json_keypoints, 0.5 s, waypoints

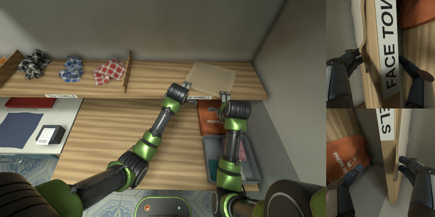R 600 -313 332, 88 -14 -45, 45 -7 89, 79, tips 0 -48 146, 12 48 147, -12 48 147. L 674 -130 332, 82 -36 -44, -40 18 -90, 77, tips 0 49 146, 12 -45 147, -12 -46 147. Base. Head 0 54. Camera 105 -2 968, 58 0 -81, 0 -100 0
{"right": {"points": [493.9, -296.7, 386.5, 577.3, -309.6, 287.7, 621.8, -316.7, 376.4], "thumb": [0.0, -48.4, 145.7], "index": [11.5, 47.9, 146.6], "middle": [-11.5, 48.3, 146.7]}, "left": {"points": [575.2, -87.6, 385.0, 654.6, -121.9, 288.7, 693.7, -138.8, 375.8], "thumb": [0.0, 48.7, 145.8], "index": [11.5, -45.2, 146.6], "middle": [-11.5, -45.5, 146.8]}, "base": [0.0, 0.0, 0.000], "head": [-0.001, 0.951]}

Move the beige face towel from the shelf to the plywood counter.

{"right": {"points": [494.5, -296.9, 385.9, 577.8, -309.8, 287.0, 622.4, -316.9, 375.3], "thumb": [0.0, -48.5, 145.6], "index": [11.5, 47.2, 146.6], "middle": [-11.5, 46.3, 146.7]}, "left": {"points": [566.2, -83.5, 379.5, 647.3, -119.0, 288.7, 681.4, -133.5, 361.9], "thumb": [0.0, 48.9, 145.7], "index": [11.5, -36.2, 146.9], "middle": [-11.5, -32.4, 145.8]}, "base": [-0.8, 0.9, 0.000], "head": [0.013, 0.951]}
